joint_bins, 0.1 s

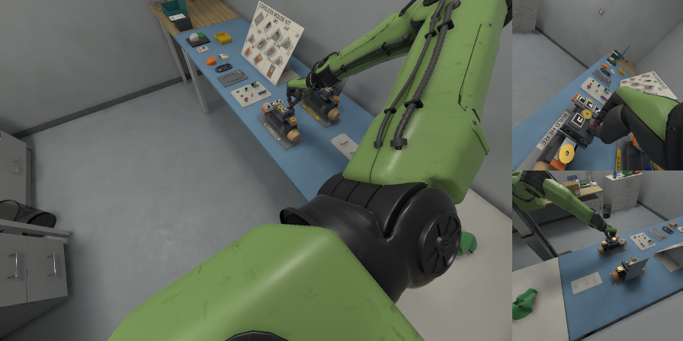R joints -50 119 87 3 117, 525 -489 174, 5 -2 -100, 100 3 5, 0, tips 16 41 123, 16 56 125, 6 45 62, -10 43 56. Torso joints 739. Base. Camera 103 -34 676, 40 -26 -88, -54 -84 0

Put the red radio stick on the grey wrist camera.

128 128 128 128 128 1 128 128 128 128 128 128 128 128 128 128 128 128 127 128 128 128
